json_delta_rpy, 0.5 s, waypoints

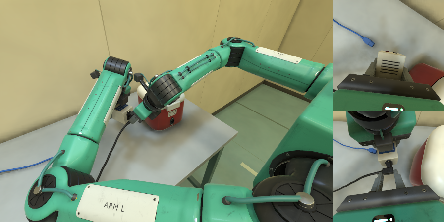R 562 201 142, 57 22 -79, 35 -94 0, 31. L 674 234 118, 25 10 -96, 33 -94 -1, 56. Camera 141 416 555, 58 -51 -63, -64 -77 2

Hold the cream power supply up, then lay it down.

{"right": {"position": {"x": 5.9, "y": 2.6, "z": 0.1}, "rotation": {"roll": 0.3, "pitch": -0.5, "yaw": 0.0}, "grip": 0.00}, "left": {"position": {"x": -0.7, "y": -0.4, "z": 1.1}, "rotation": {"roll": 0.0, "pitch": 0.1, "yaw": 0.0}, "grip": 0.42}}
